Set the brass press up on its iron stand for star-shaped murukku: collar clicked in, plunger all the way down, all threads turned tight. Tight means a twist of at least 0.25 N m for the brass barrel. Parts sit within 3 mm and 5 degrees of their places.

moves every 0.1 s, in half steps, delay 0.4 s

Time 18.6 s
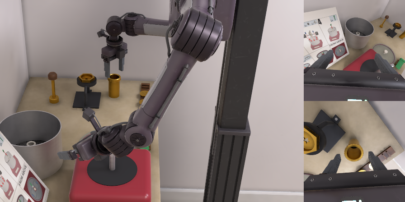C532 R474757716500600500565500576073e552688678 L458715535443555561569491572110e530607492

R502552502
R500536502
R502522502500500500470
R502510502
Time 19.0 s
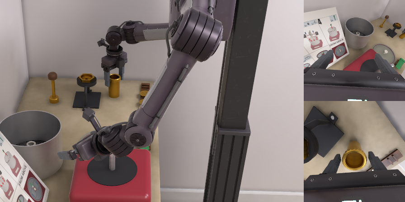C532 R474769716500600500565500576073e552687682 L458715535443555561569491572110e530607492

hold
hold
hold
hold
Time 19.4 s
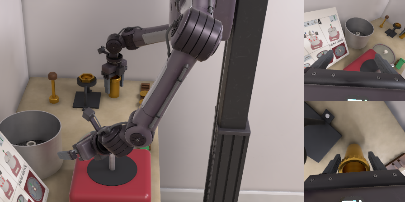C532 R474777716500600500565500576073e551687686 L458715535443555561569491572110e530607492

R502496502
R500484502
R498464502500498500500
R494432503500492500500
R488402502500486500500
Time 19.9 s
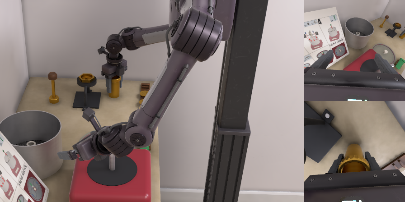C532 R474777716500600500565500576056e551687686 L458715535443555561569491572110e530607492

R469392499502476500500
R448396495504466499500
R426414482502456498500
R411436467500450498500
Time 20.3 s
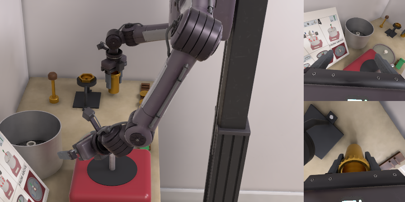C532 R473769716500600500563500577056e552687684 L458715535443555561569491572110e530607492

R415466456498452498500
R431490453496458501500
R459506464496470503500
R484512480496482503500
